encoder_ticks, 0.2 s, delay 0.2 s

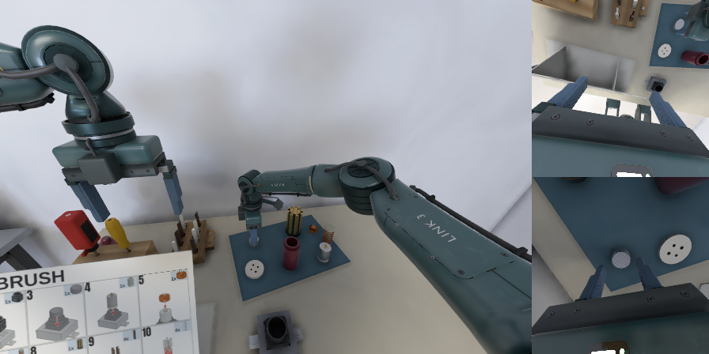R joints 93 4 -117 56 -71 70 138, 564 -37 51, 0 1 -100, -100 0 0, 53. L joints 127 43 -99 108 -59 97 -114, 384 162 331, 0 0 -100, 0 -100 0, 110. Torso joints 314. Base. Head -9 29. Camera 119 -14 528, 86 -13 -49, -15 -99 0
3106,2099,717,2688,1236,2842,3615,53,3492,2533,922,3280,1372,3153,746,110,314,0,0,2048,1949,2383

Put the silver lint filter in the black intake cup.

3099,2098,714,2687,1230,2834,3618,53,3492,2533,922,3280,1373,3153,745,110,314,0,0,2048,1949,2383
